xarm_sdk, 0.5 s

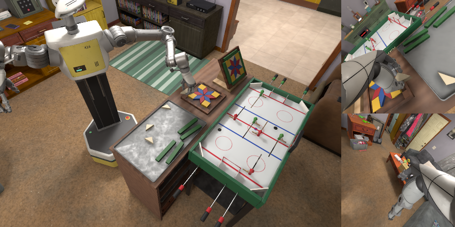R 376 -367 437, -1 0 -100, 91 -42 -1, 104, tips 9 -10 133, 25 112 135, 7 113 135, -11 113 131. L 437 548 135, -18 -6 -98, -95 -27 19, 24, tips 15 -30 134, 26 -70 135, 7 -71 135, -11 -45 62. Base. Camera 1293 -21 1129, -56 30 -77, 46 89 0
right.set_servo_cartesian([375.7, -367.5, 436.8, -179.7, 0.1, 65.2])
right.set_gripper_position(850)
right.move_thumb(8.8, -10.0, 133.1)
right.move_index(24.9, 112.3, 134.9)
right.move_middle(6.5, 112.7, 135.3)
right.move_ring(-11.4, 113.1, 131.3)
left.set_servo_cartesian([436.8, 547.9, 135.4, 169.3, -0.4, -74.0])
left.set_gripper_position(198)
left.move_thumb(15.2, -30.3, 134.0)
left.move_index(26.0, -70.3, 135.4)
left.move_middle(6.8, -70.9, 135.3)
left.move_ring(-11.3, -45.5, 61.9)
base.move(0.0, 0.0, 0.0)

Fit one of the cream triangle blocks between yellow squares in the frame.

right.set_servo_cartesian([375.6, -367.2, 437.0, -179.7, 0.1, 65.2])
left.set_servo_cartesian([377.2, 646.0, 91.1, 178.0, 0.1, -71.4])
left.set_gripper_position(79)
left.move_thumb(15.9, -36.7, 132.5)
left.move_index(24.7, -67.0, 134.7)
left.move_middle(6.7, -68.2, 134.7)
left.move_ring(-11.2, -45.5, 61.8)
